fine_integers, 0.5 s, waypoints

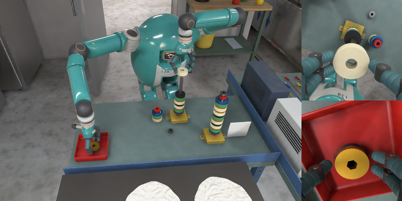R 478 -555 36, -1 0 -100, -89 47 0, 60, tips 0 -39 146, 12 38 147, -12 38 147. L 404 -69 314, 1 0 -100, 2 -100 0, 48, tips 0 33 145, 12 -32 146, -12 -32 147. Base. Camera 1254 -534 913, -73 26 -64, 34 94 -1
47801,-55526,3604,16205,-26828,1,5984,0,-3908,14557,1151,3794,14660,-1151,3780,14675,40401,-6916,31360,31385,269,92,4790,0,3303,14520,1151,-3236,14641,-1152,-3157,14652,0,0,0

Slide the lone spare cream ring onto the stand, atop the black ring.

47796,-55524,3611,16208,-26830,-1,6047,0,-3903,14559,1151,3832,14664,-1152,3760,14678,41346,-7267,25654,31352,264,176,3301,0,2230,14277,1152,-2366,14493,-1151,-2341,14526,2,0,0
